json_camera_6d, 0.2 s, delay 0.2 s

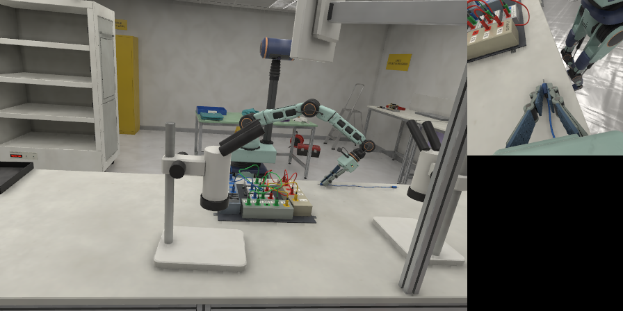R 492 140 1591, -72 67 15, -9 -31 95, 12. Base. Camera 606, 8 -95 -31
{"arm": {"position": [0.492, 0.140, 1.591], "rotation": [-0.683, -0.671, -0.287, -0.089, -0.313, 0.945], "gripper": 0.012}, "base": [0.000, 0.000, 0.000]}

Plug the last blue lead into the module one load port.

{"arm": {"position": [0.454, 0.072, 1.549], "rotation": [-0.757, -0.604, -0.248, -0.059, -0.314, 0.947], "gripper": 0.000}, "base": [0.000, 0.000, 0.000]}
